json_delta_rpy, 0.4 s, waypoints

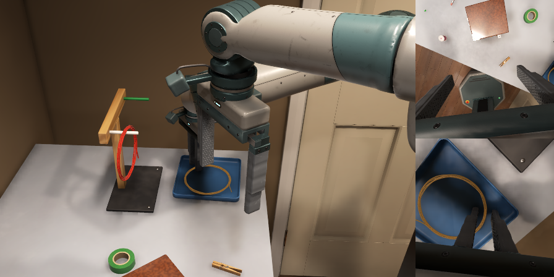R 387 -590 23, 0 0 -100, 0 -100 0, 26. L 591 -119 373, 0 0 -100, 0 -100 0, 128. Camera 917 354 840, -43 -71 -56, -86 51 1

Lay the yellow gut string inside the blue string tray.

{"right": {"position": {"x": 0.0, "y": 0.0, "z": 85.0}, "rotation": {"roll": -0.4, "pitch": -0.1, "yaw": 0.6}}, "left": {"position": {"x": 0.3, "y": 0.1, "z": 0.2}, "rotation": {"roll": -0.1, "pitch": -0.1, "yaw": 0.0}}}
